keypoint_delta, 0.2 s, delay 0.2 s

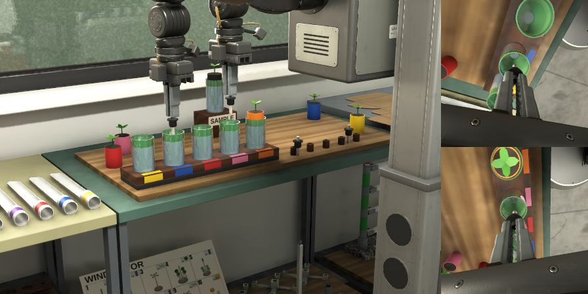R 20 315 1542, 1 100 0, 62 -1 -78, 6. L -116 346 1453, 0 100 0, 65 0 -76, 6. Base. Camera 518, 0 29 96, 100 1 0

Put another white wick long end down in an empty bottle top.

R499540500500501496495501503 L501510501501500496496500503 B500500500
